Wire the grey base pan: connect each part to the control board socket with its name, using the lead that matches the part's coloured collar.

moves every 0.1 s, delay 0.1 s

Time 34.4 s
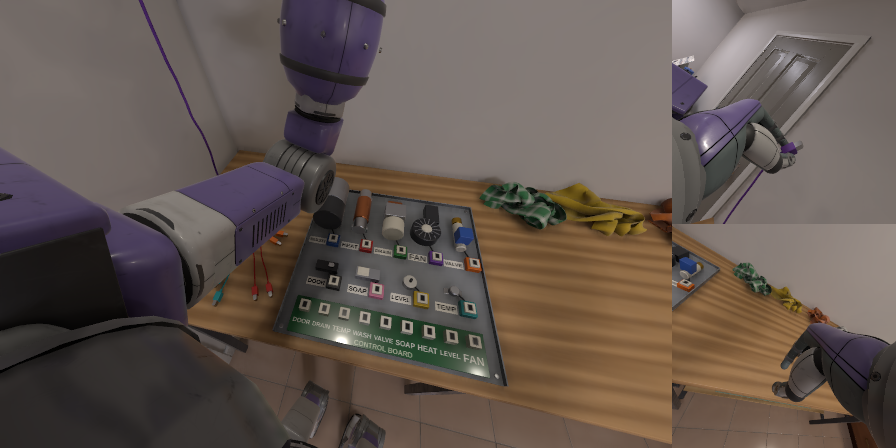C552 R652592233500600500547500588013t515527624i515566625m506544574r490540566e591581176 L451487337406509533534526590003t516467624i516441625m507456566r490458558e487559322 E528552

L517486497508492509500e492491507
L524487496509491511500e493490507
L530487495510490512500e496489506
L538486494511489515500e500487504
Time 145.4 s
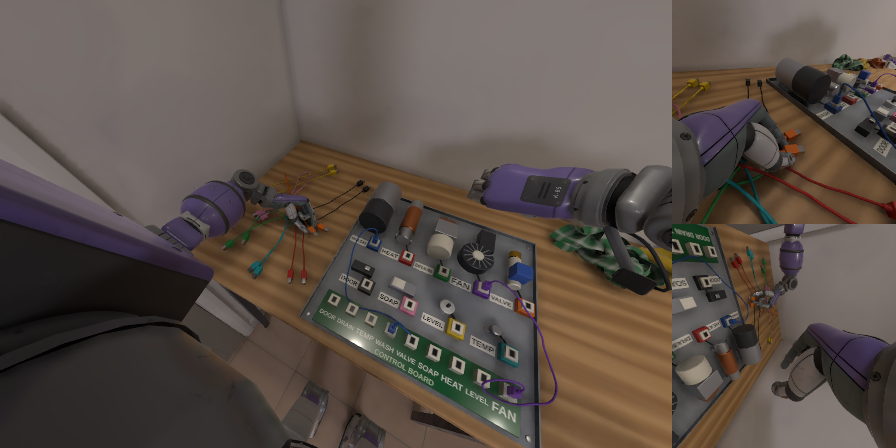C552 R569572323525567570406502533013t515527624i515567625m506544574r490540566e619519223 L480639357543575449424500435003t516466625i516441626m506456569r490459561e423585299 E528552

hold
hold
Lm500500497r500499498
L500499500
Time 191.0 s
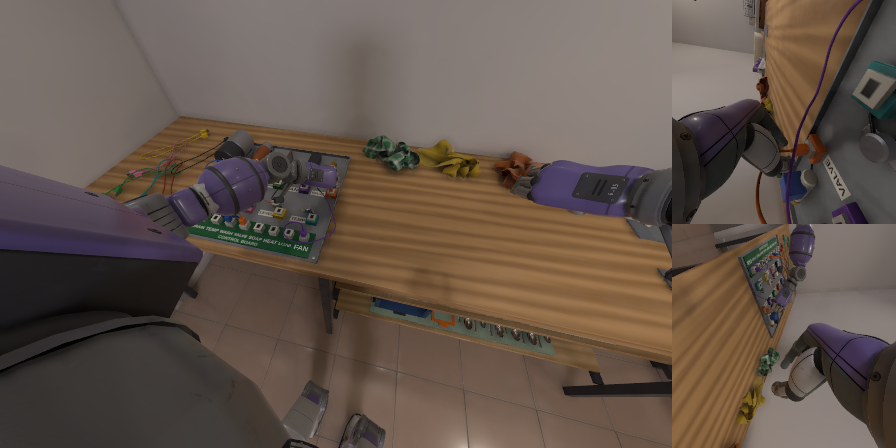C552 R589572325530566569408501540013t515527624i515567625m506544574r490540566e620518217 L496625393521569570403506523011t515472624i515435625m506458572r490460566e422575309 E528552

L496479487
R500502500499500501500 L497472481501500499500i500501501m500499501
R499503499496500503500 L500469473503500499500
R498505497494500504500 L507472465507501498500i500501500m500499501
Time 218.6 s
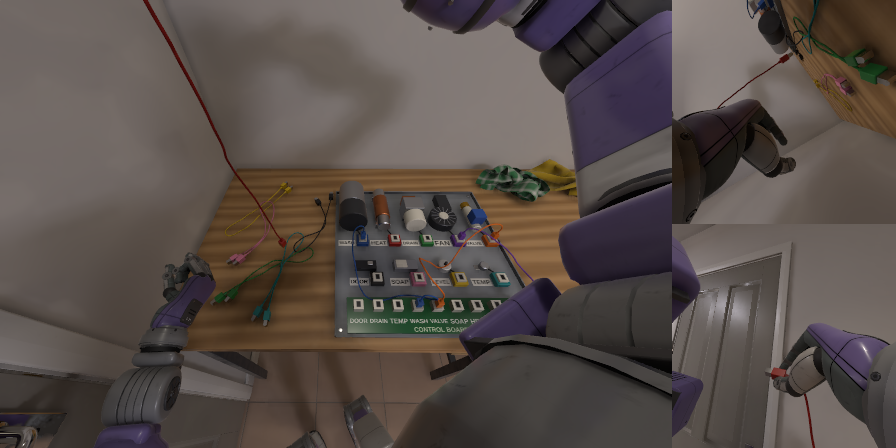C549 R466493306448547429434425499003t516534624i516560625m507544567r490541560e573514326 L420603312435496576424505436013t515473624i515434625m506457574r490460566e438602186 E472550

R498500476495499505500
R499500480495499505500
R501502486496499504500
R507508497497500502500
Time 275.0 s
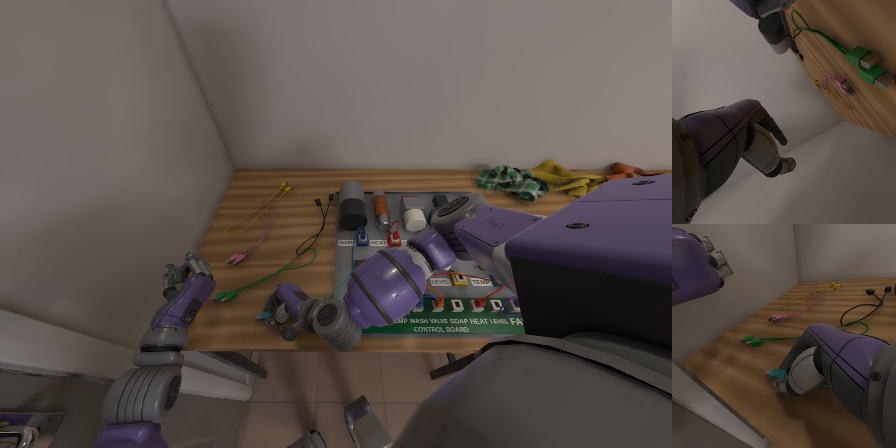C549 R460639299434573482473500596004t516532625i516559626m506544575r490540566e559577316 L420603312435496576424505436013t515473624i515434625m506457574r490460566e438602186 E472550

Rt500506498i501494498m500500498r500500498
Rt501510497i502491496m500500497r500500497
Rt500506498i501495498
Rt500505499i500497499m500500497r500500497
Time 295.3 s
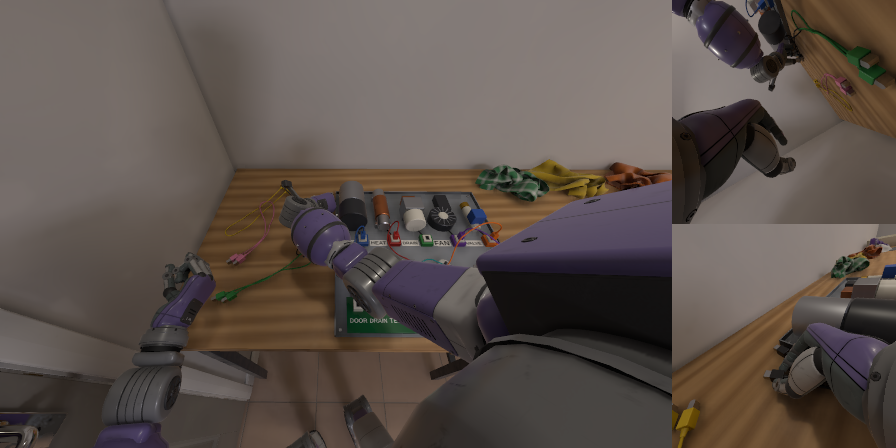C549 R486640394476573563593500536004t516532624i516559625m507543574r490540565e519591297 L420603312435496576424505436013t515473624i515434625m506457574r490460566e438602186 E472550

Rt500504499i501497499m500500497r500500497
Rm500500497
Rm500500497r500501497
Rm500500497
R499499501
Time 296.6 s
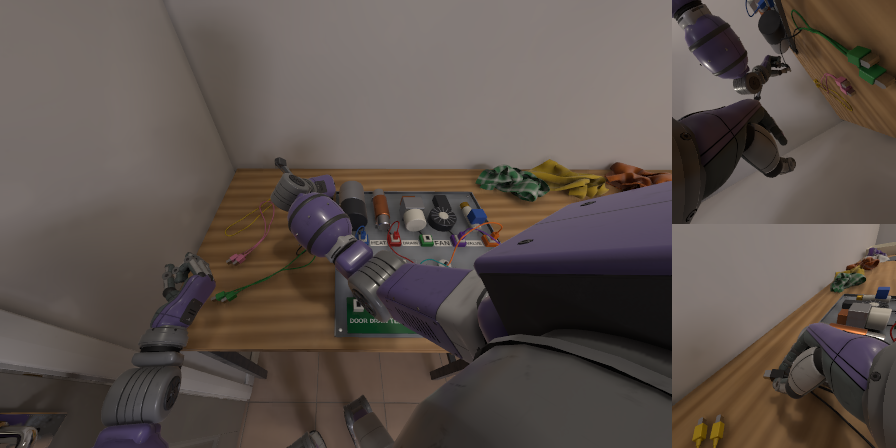C549 R485619393476573564593499537004t516532624i516560625m507544567r490541559e521593296 L420603312435496576424505436013t515473624i515434625m506457574r490460566e438602186 E472550

R491442478516490484500t501507498i501493498m500501499r500501499e516508495
R489442476518489482500t501508498i501492498m500501498r500501498e523504504
R488443474520489480500t501509497i502491497m500501497e523501508
R488444474521490479500t501510497i502490497r500501498e519499508
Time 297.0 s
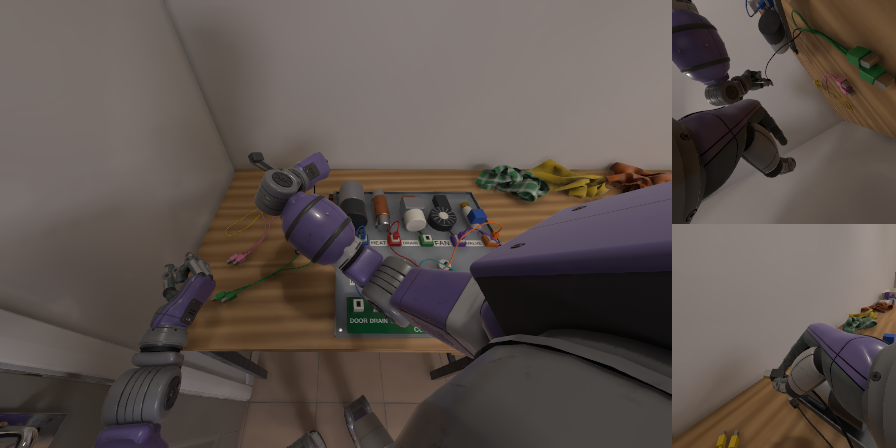C549 R481594384481562576583469546004t516533624i516559625m507545565r490542558e527596294 L420603312435496576424505436013t515473624i515434625m506457574r490460566e438602186 E472550

R487444473522491478500e515498508
R487445473522493478500i501490497m500500499e512495510
R487445473522494478500e508495509
R488445474522496479500e506495509
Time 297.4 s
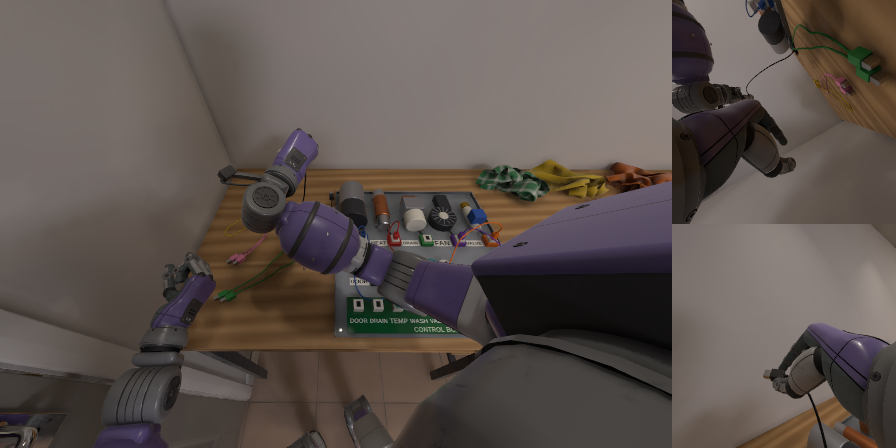C549 R476569373487541590562432540004t516533624i516559625m507545563r490543556e534595298 L420603312435496576424505436013t515473624i515434625m506457574r490460566e438602186 E472550

R488445474521497479500e505492512
R489445475521498480500e505489516
R489444477521499482500e503486518
R490446479520500484500e501484519
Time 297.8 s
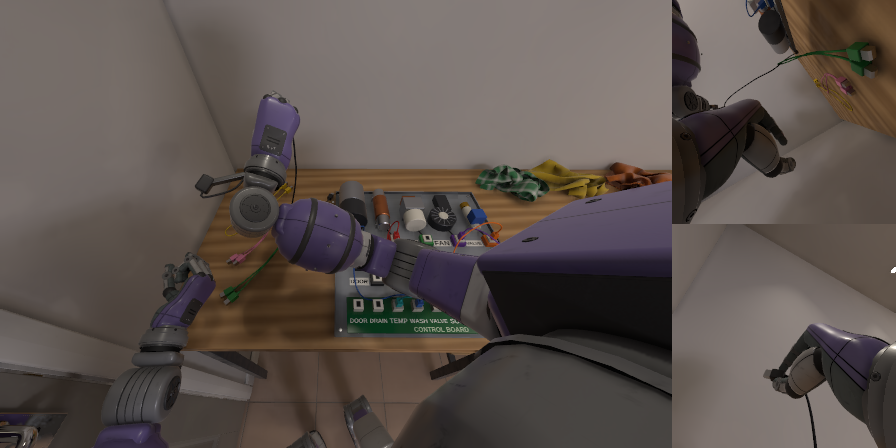C549 R472545363492516598537409518004t516533624i516559625m507545563r490543556e536591303 L420603312435496576424505436013t515473624i515434625m506457574r490460566e438602186 E472550

R490442480519501485500e499480521
R491441482517501486500e496478521
R493441485513501490500e492478520
R495442487510501493500e487477518
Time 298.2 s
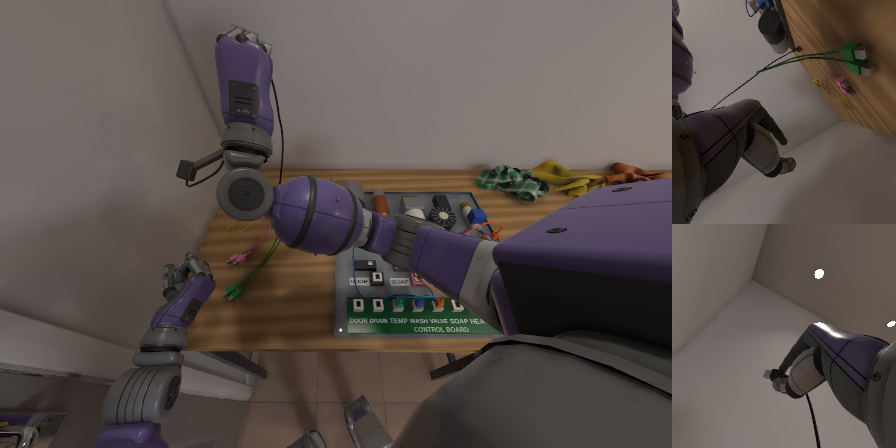C549 R468520355495492600516402493004t516533624i516559625m507545563r490543556e535584311 L420603312435496576424505436013t515473624i515434625m506457574r490460566e438602186 E472550

R496446491506501496500e484477515
R497452494t500508498i501492497r500500499e482478512
R499464497t500505499i501496499e485482509
R500474498t500504499i501497499m500500502r500499501
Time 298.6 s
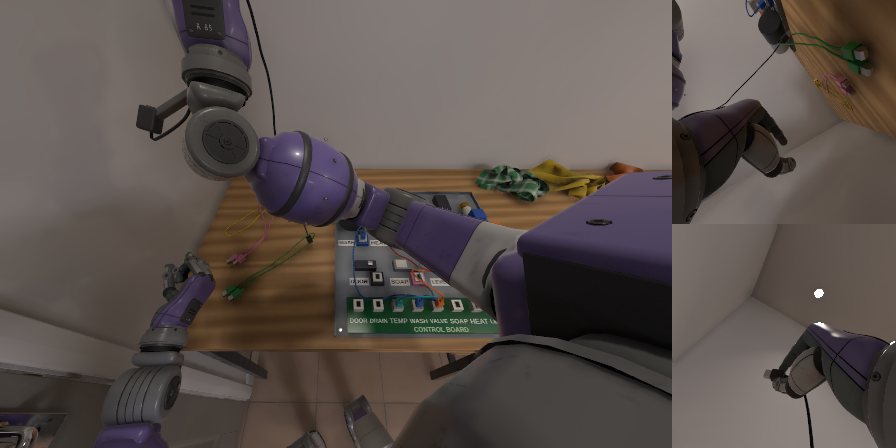C549 R466498351495485599511402486004t516532624i516559625m507545563r490543556e529574318 L420603312435496576424505436013t515473624i515434625m506457574r490460566e438602186 E472550

R500487500t500506499i501496499r500499502
R500495500t500507498i501494498
Rt500505498i500495498
Rt500504499i500496499r500500501
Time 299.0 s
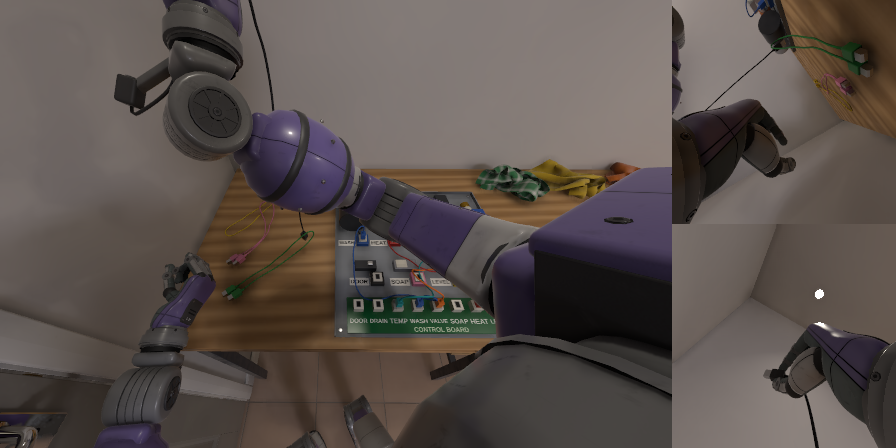C549 R466493351495485599511402486005t516532624i516559625m507545565r490542557e525571319 L420603312435496576424505436013t515473624i515434625m506457574r490460566e438602186 E472550

Rm500499501
Rr500500501
Rm500499502
hold
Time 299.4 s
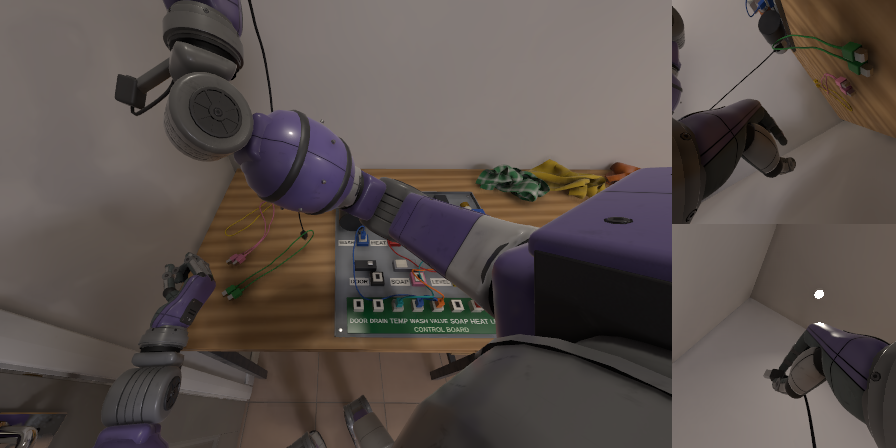C549 R466493351495485599511402486005t516532624i516559625m507544566r490542558e526571319 L420603312435496576424505436013t515473624i515434625m506457574r490460566e438602186 E472550

hold
hold
hold
hold
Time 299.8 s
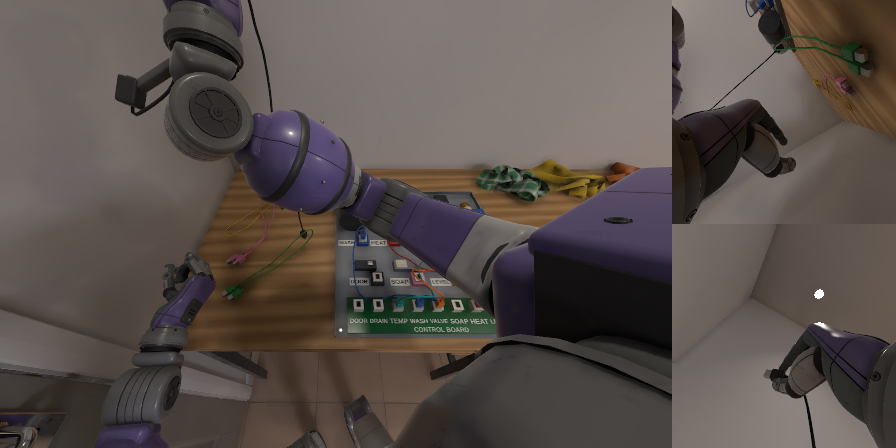C549 R466493351495485599511402486005t516532624i516559625m507544567r490542559e526571319 L420603312435496576424505436013t515473624i515434625m506457574r490460566e438602186 E472550

hold
hold
hold
R498500505
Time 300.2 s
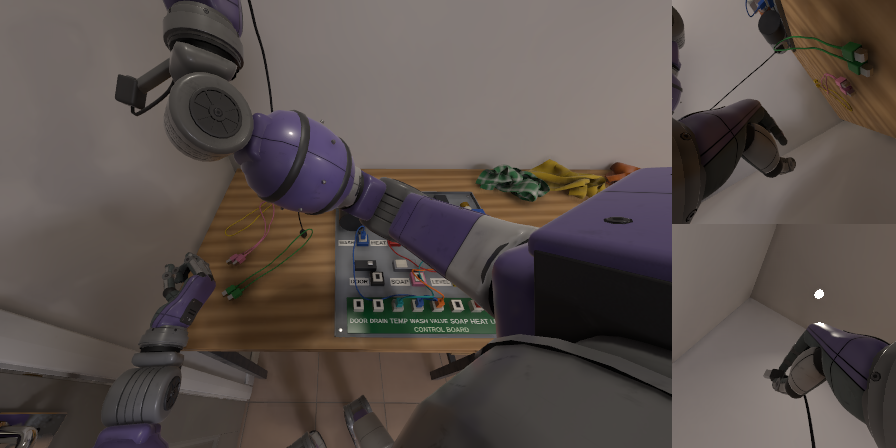C549 R466493351495485599511402486005t516532624i516559625m507544567r490542559e526571319 L420603312435496576424505436013t515473624i515434625m506457574r490460566e438602186 E472550

R496500510
R493500517
R491499522
R491500524
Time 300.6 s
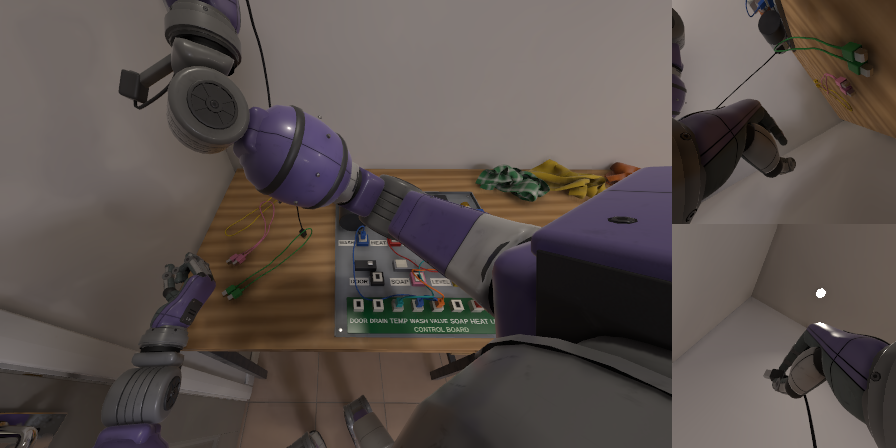C549 R464493356495485599511402486005t516532624i516559625m507544567r490542559e525570320 L420603312435496576424505436013t515473624i515434625m506457574r490460566e438602186 E472550

R491500524
R491500524
R491500523
R491500524e497490504
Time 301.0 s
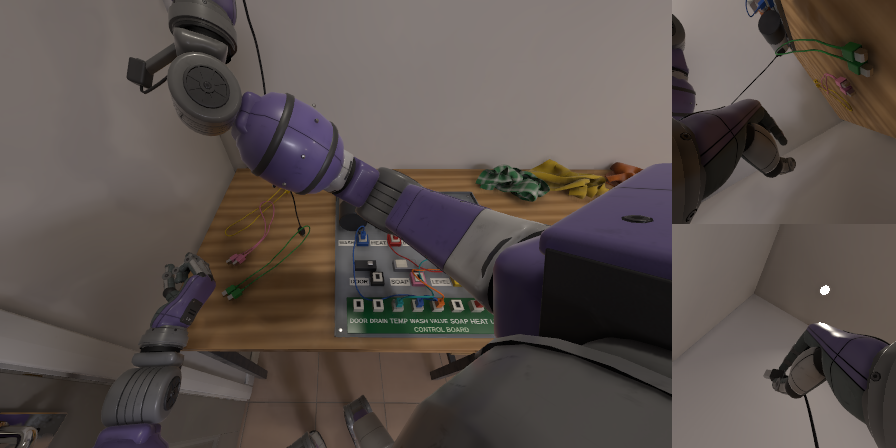C549 R461493366495485599512402485005t516532624i516559625m507544567r490542559e524567321 L420603312435496576424505436013t515473624i515434625m506457574r490460566e438602186 E472550

R490500524e497489505
R491500523
R490501524t499504499r500499501
R491499524
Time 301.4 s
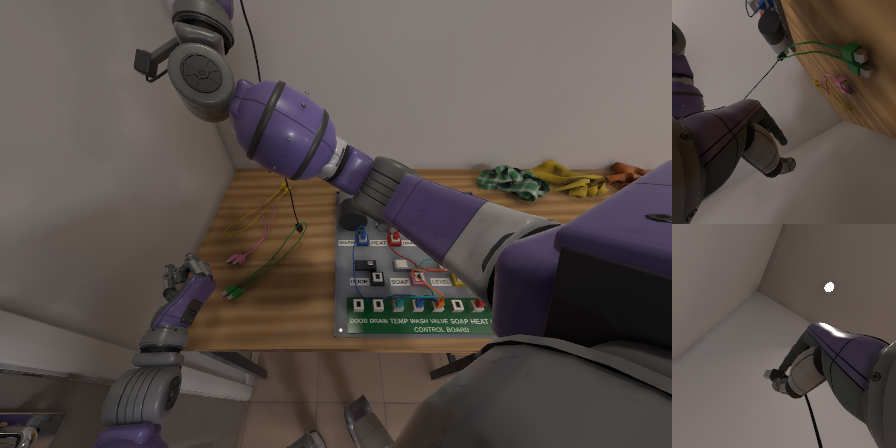C549 R457493376495485599512402485005t516532624i516559625m507544567r490542559e522563322 L420603312435496576424505436013t515473624i515434625m506457574r490460566e438602186 E472550

R491500524
R491500524
R491500523
R492500518
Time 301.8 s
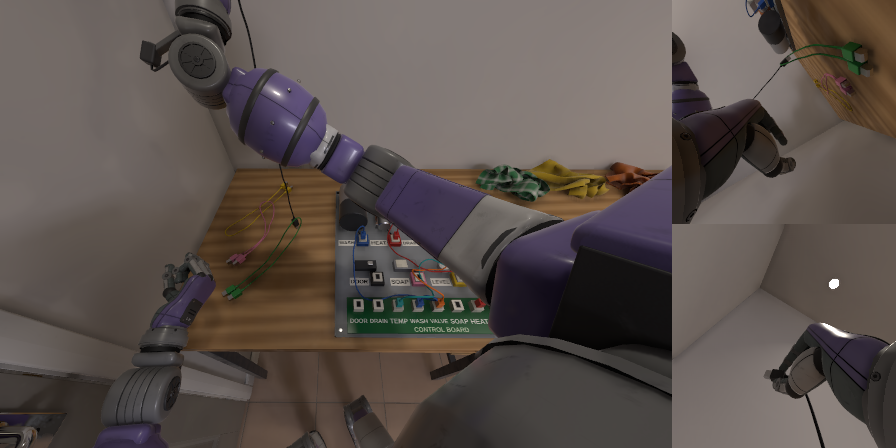C549 R453493387495485599512402485004t516532624i516559625m507544567r490541559e519559323 L420603312435496576424505436013t515473624i515434625m506457574r490460566e438602186 E472550

R495502513
R501509501
R507518490e513514499
R514528481e521524497
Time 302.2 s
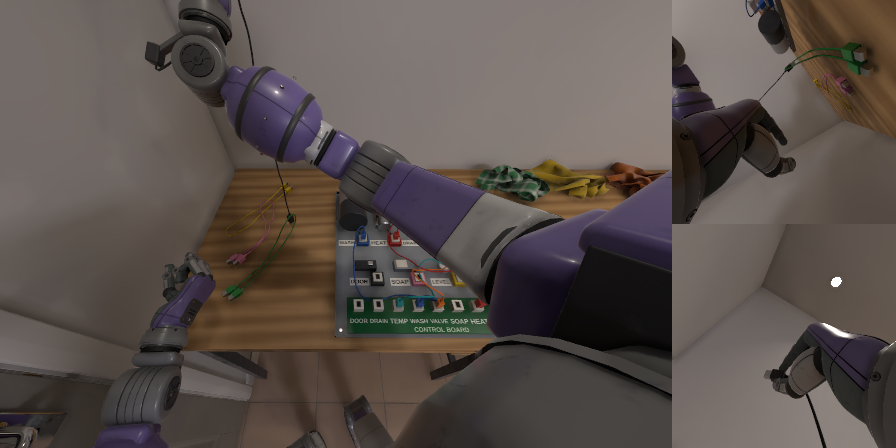C549 R452496390495485599512402486004t516532624i516559625m507544567r490541559e517557323 L420603312435496576424505436013t515473624i515434625m506457574r490460566e438602186 E472550

R518535475500499499500e527530494
R522542470500497495500t500506498i501494498m499501499r500501499e540535492
R525544467502494490500t500507498i501493498e554533492
R527544466503491486500t500508497i501492497m500501498r500501498e566525491
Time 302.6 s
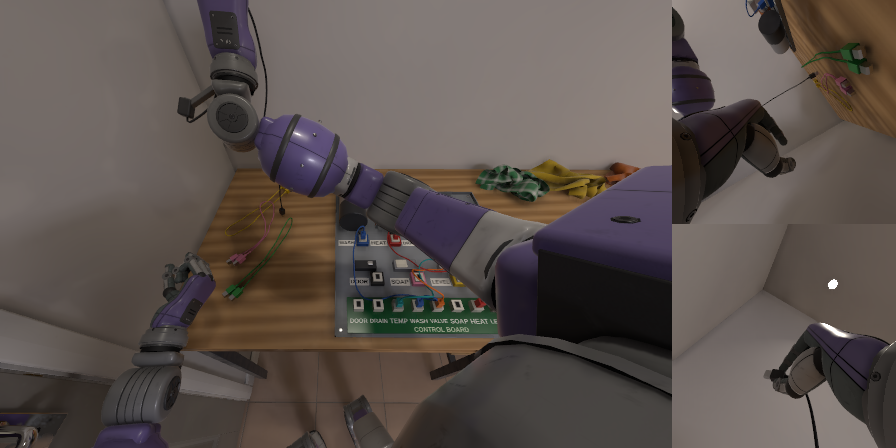C549 R459511379491485599507401486004t516532624i516559625m506544566r490542559e529569321 L420603312436496576424505436013t515473624i515434625m506457574r490460566e438602186 E472550

R529546464503488482500t501510497i502491497m500500497r500501498e577516489
R529544464504486479500i502490497r500501498e582502487
R529545464505485477500t501511497m500500498e584490485
R529543465506483476500r500500499e581476483
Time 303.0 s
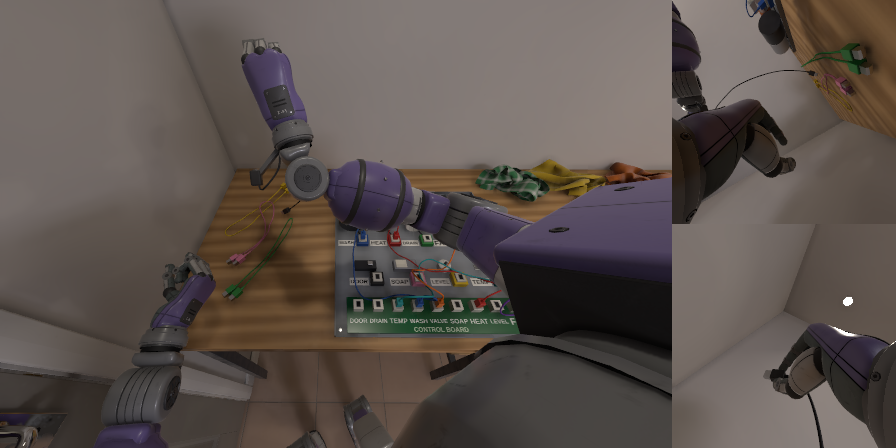C549 R470529364470485594484403480004t516532624i516559625m506544563r490543557e559576317 L420603312436496576424505436013t515473624i515434625m506457574r490460566e437602186 E472550

R529544465506482475500e577465481
R528540467507482475500e565457481
R528540468508481474500e556452480
R527539469509481474500e545451481
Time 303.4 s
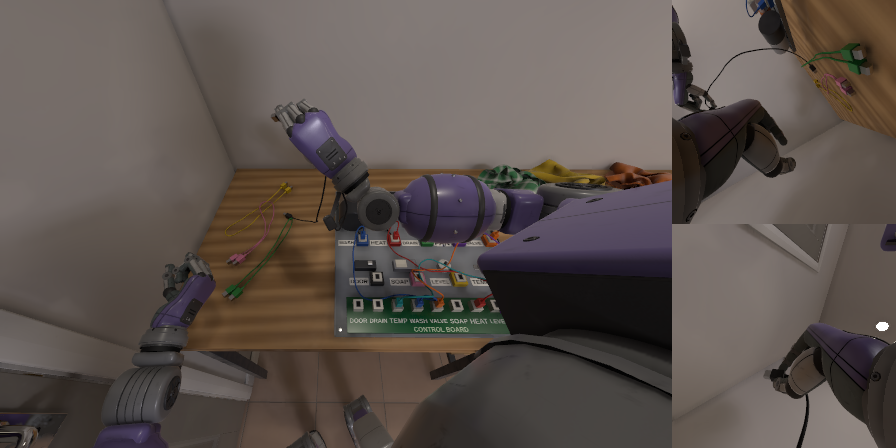C549 R481547349444492582459416464004t516533624i516559625m507545563r490543556e589563309 L420603312436496576424505436013t515473624i515434625m506457574r490460566e437602186 E472550

R526539470509480475500
R525537472509480476500
R525537473509480475500
R524537473509479476500
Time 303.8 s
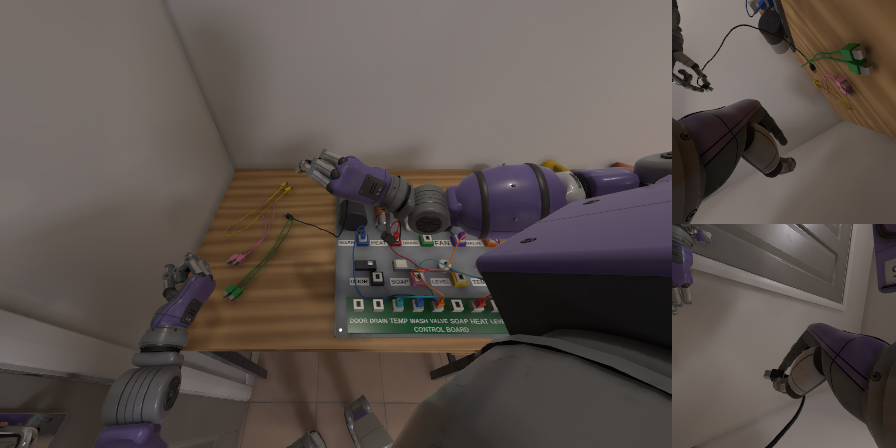C549 R491563336423506564447439441004t516533624i516559625m507545563r490543556e605544302 L420603312435496576424505436013t515473624i515434625m506457574r490460566e438602186 E472550

R524537474510478476500
R523537475510478477500
R522538476510478477500
R521539476509477478500
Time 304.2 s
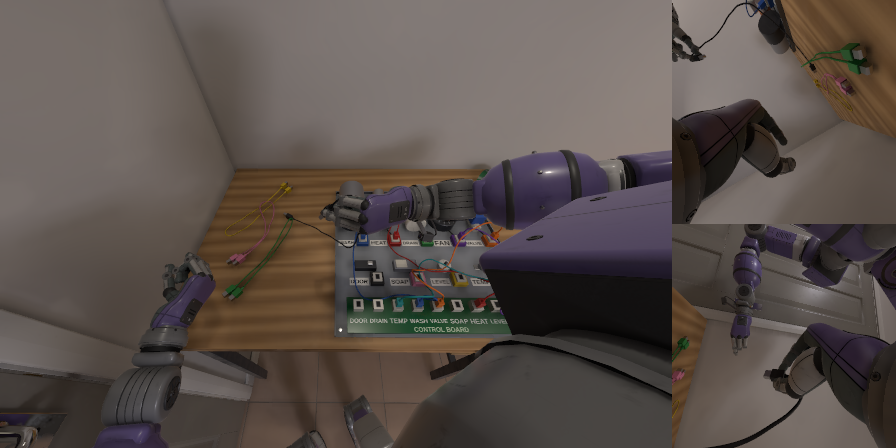C549 R500578324412526541452466419004t516533624i516559625m507545563r490543556e610535297 L420603312435496576424505436013t515473624i515434625m506457574r490460566e438602186 E472550

R521540476509476478500
R520542477509476478500
R520545479509476479500
R519549480508477480500
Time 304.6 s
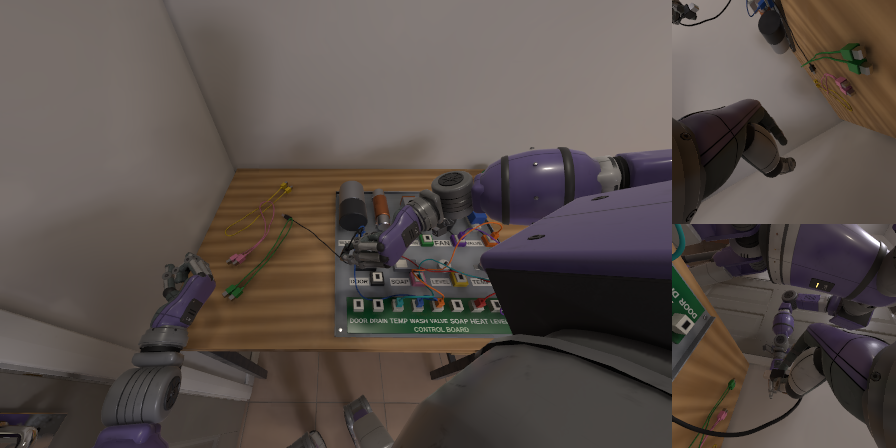C549 R509596312414549516476489403004t516533624i516559625m507545563r490543556e609536298 L420603312435496576424505436013t515473624i515434625m506457574r490460566e438602186 E472550

R516552481507480483500t502510497
R512550485505487489500
R509545489
R505534494500499499500
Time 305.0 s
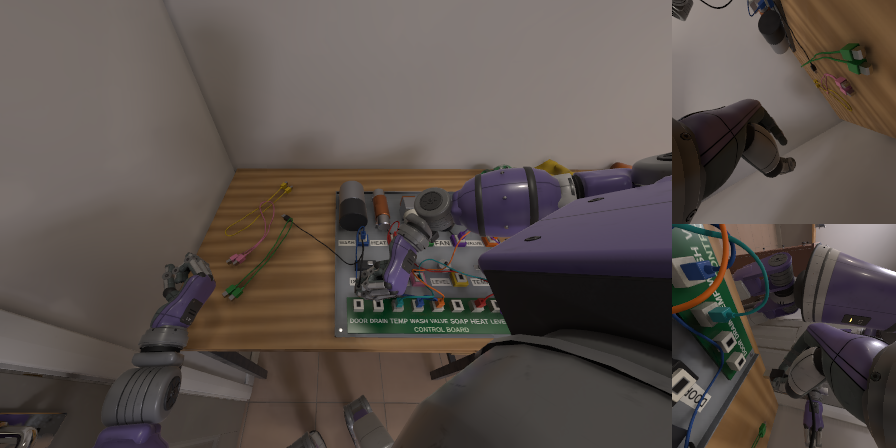C549 R515618305423564501499500400004t517533624i516559625m507545563r490543556e605544301 L420603312435496576424505436013t515473624i515434625m506457574r490460566e438602186 E472550

R503524497
R501512499t501508498i501491497
R500505500t500505499i500495498
Rt500503500i500496499m500500501r500500501
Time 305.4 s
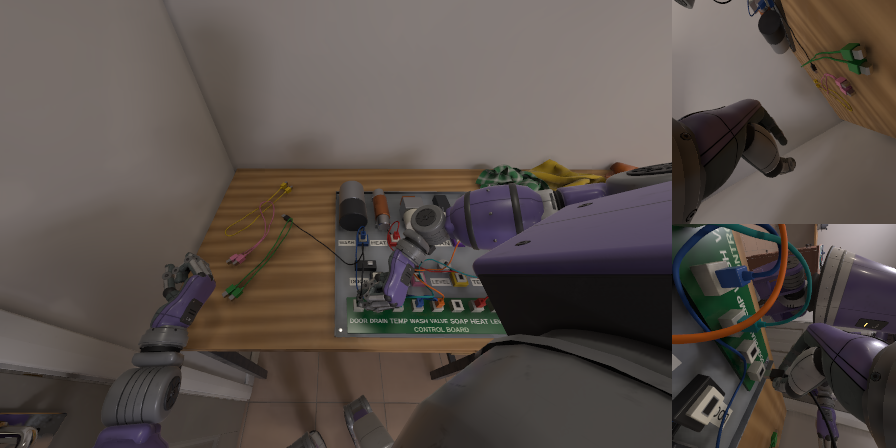C549 R516626303423564500499500400004t517533624i516559625m507545563r490543556e603550302 L420603312435496576424505436013t515473624i515434625m506457574r490460566e438602186 E472550

Rt500504499m500500502r500499502
Ri500497499m500500503
Rr500499502
hold
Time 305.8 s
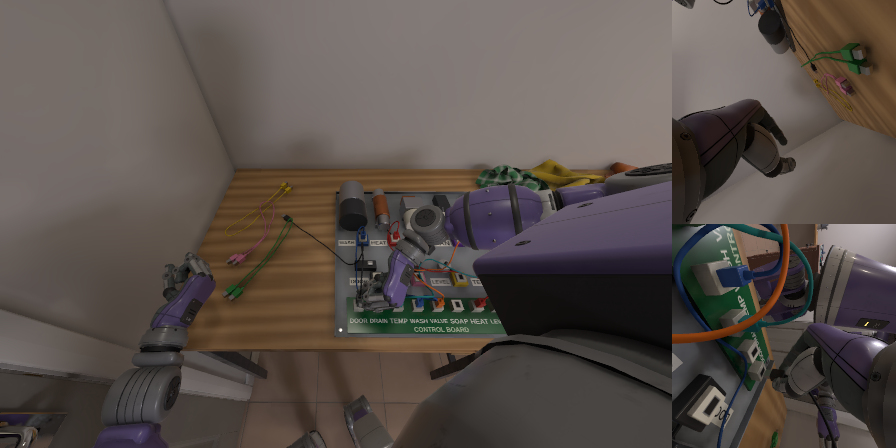C549 R516626303423564501499500400005t517532624i516560625m507545565r490542558e603550302 L420603312435496576424505436013t515473624i515434625m506457574r490460566e438602186 E472550

R501500499501500499500
R501501499
R500503499
R500504499
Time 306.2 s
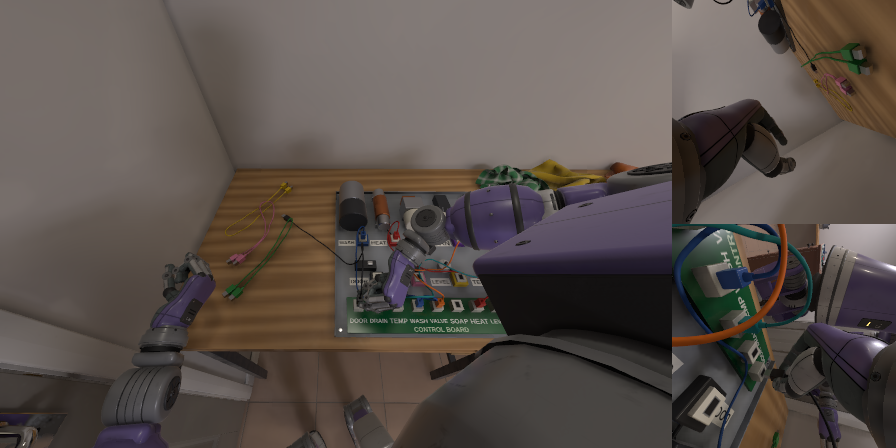C549 R516627303424564501499501400005t517533624i516560625m507545566r490542559e603549302 L420603312435496576424505436013t515473624i515434625m506457574r490460566e438602186 E472550

R500504499500501500500
R500503500
hold
hold
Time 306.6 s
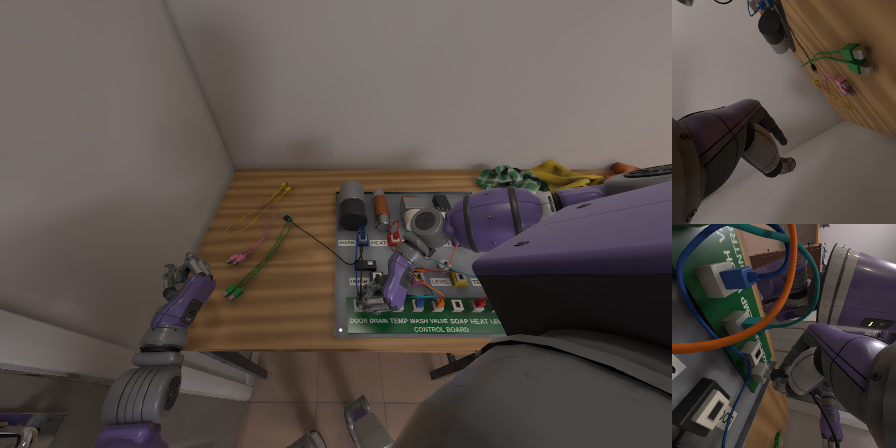C549 R516628303424564502498501400005t516533624i516560625m507545566r490542559e603550302 L420603312435496576424505436013t515473624i515434625m506457574r490460566e438602186 E472550

hold
R500501500
R500502500
hold
R500503500t501504499i501494498
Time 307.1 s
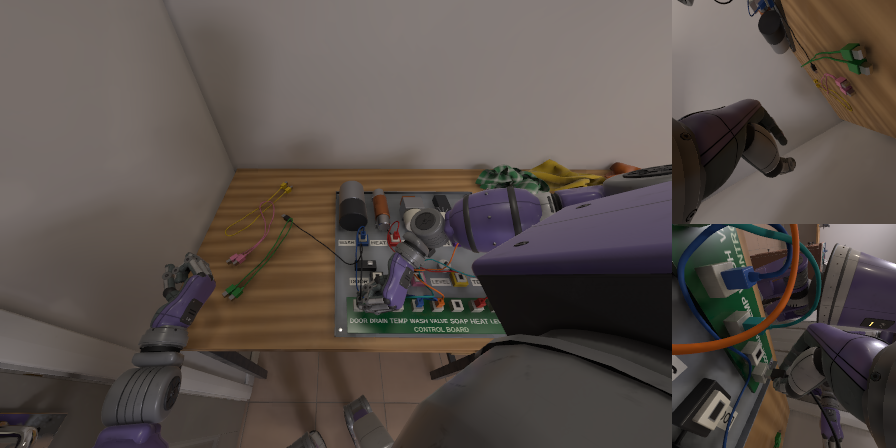C549 R516628303424564502498501400005t516533624i516560625m507545566r490542559e603550302 L420603312435496576424505436013t515473624i515434625m506457574r490460566e438602186 E472550

Rt501505499i501492498
Rt501507498m500500499r500501499
Rt502508498i502491497m500500498r500501498
Rt502509498i501490497
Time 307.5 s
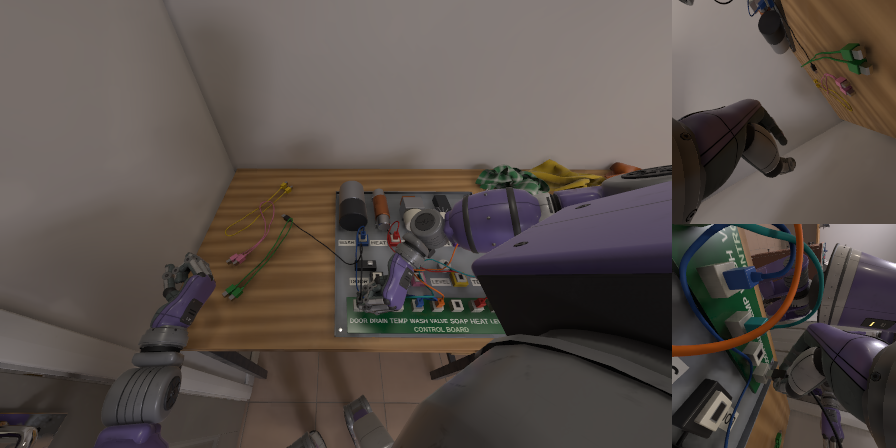C549 R516629303423564502498501400004t515533624i516559625m507545565r490542558e603551302 L420603312435496576424505436013t515473624i515434625m506457574r490460566e438602186 E472550

R499500501t502510497m500500498r500501498
R500496501i501490497
R500492500500499500500
R500493500t501508498i501491497
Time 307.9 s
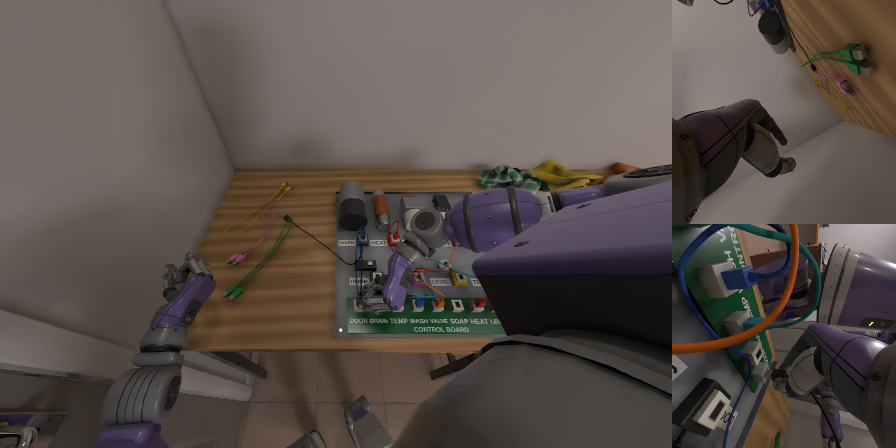C549 R516628303424565502498501400004t516533624i516559625m507545563r490543556e603550302 L420603312435496576424505436013t515473624i515434625m506457574r490460566e438602186 E472550

R499496500500499500500t501504499i501495498
Rt501503500i501496499m500500501r500499501
R500500500t501503499m500500502r500499502
Rt500504499m500500503r500499503
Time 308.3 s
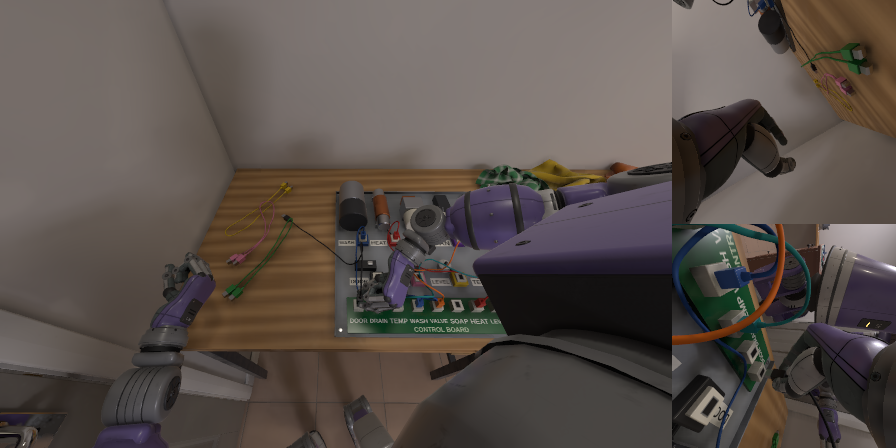C549 R516626303424565501499501400005t516532624i516560625m507545563r490543556e603549302 L420603312435496576424505436013t515473624i515434625m506457574r490460566e438602186 E472550

Rt500505499i500495499r500499502
R500500500499500500500
R499502500498499501500
R499504501
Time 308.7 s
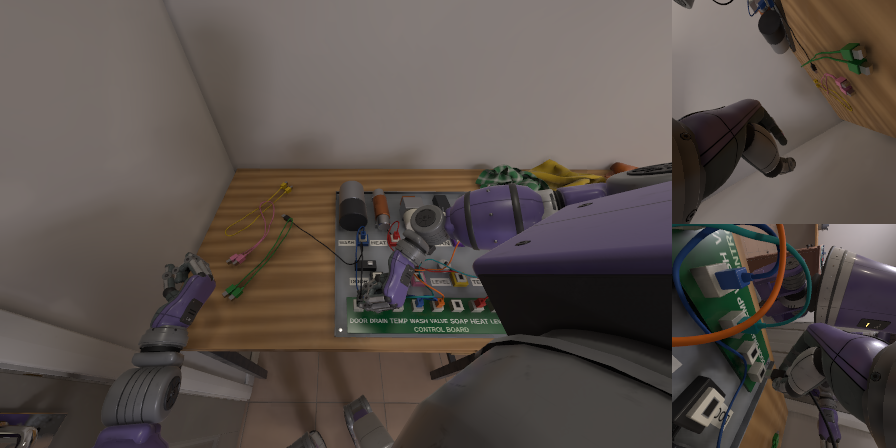C549 R516626303424564500500500400005t516532624i516560626m507545566r490542559e603550302 L420603312435496576424505436013t515473624i515434625m506457574r490460566e438602186 E472550

R500505501499499501500
R500504500e498500503
R500504499500501500500
R500503500500502500500
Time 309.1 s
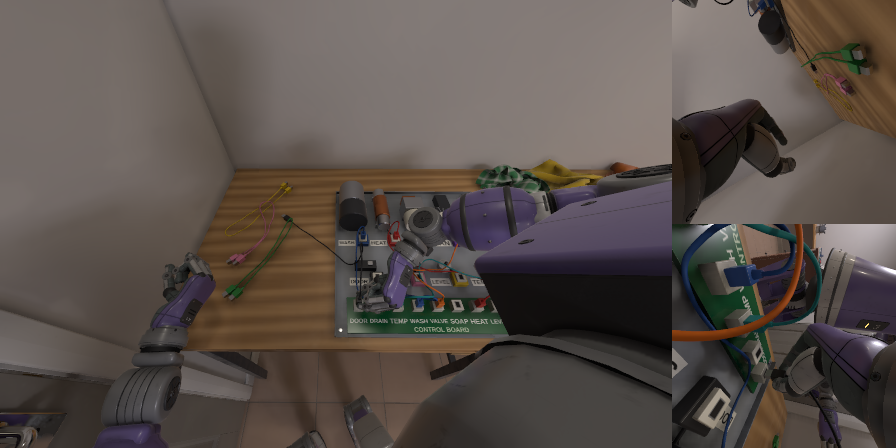C549 R516628303423563499501498400005t516532624i516560626m507545566r490542559e602551303 L420603312435496576424505436013t515473624i515434625m506457574r490460566e438602186 E472550

hold
hold
R500501500t501506498i501493498
hold
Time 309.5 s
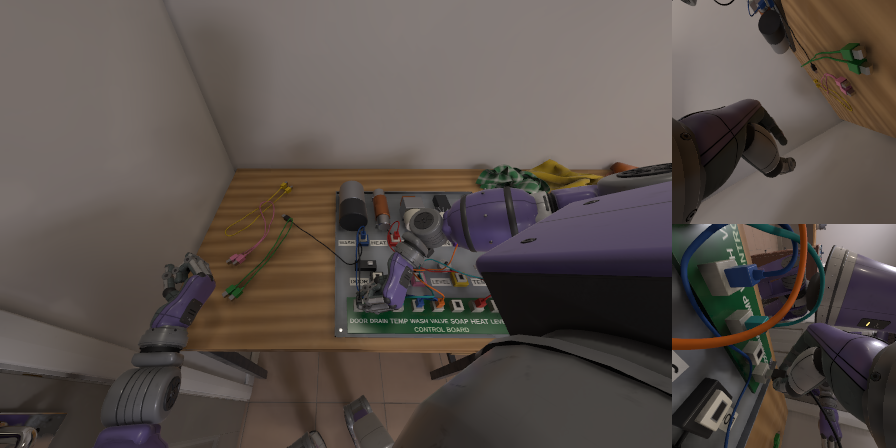C549 R516628303423563500499498400005t516532624i516560626m507545566r490542559e602551303 L420603312435496576424505436013t515473624i515434625m506457574r490460566e438602186 E472550

Rt502509498i502490497m500500499r500500499
R500503500500502500500t502512496i502487495m500500498r500501498
R500504501500504500500t502514496i502485495
R500505501500505500500t502515495i502485494m500500498r500501498
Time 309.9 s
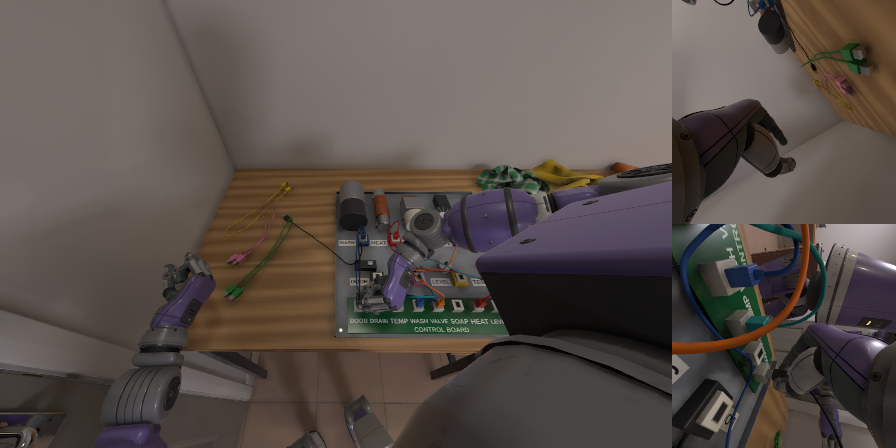C549 R516629303423563501497498400004t515533624i516559625m507545565r490542558e602551303 L420603312435496576424505436013t515473624i515434625m506457574r490460566e438602186 E472550

R500506501500505500500t503515495
R500507502
R500507503t505514496
hold
